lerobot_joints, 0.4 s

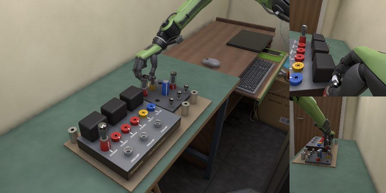R joints -39 94 100 11 99, 458 -397 143, 16 33 -93, 96 15 22, 22, tips 16 27 124, 24 64 126, 6 63 125, -10 42 57. Torso joints 754. Base. Camera 635 435 653, -17 -80 -58, -98 21 -1
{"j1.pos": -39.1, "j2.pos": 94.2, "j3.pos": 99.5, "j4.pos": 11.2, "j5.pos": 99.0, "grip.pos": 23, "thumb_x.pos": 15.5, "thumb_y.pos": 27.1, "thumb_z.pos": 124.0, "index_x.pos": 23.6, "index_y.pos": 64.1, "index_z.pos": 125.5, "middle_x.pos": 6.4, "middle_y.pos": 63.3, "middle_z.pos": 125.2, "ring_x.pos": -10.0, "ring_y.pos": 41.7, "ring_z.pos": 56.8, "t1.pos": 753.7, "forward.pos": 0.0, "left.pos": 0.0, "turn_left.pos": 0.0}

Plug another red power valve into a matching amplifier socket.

{"j1.pos": -31.4, "j2.pos": 82.9, "j3.pos": 102.7, "j4.pos": -4.9, "j5.pos": 95.1, "grip.pos": 7, "thumb_x.pos": 16.5, "thumb_y.pos": 42.8, "thumb_z.pos": 120.0, "index_x.pos": 22.5, "index_y.pos": 56.3, "index_z.pos": 123.4, "middle_x.pos": 6.0, "middle_y.pos": 55.9, "middle_z.pos": 122.2, "ring_x.pos": -10.0, "ring_y.pos": 42.1, "ring_z.pos": 56.3, "t1.pos": 753.6, "forward.pos": 0.0, "left.pos": 0.0, "turn_left.pos": 0.0}
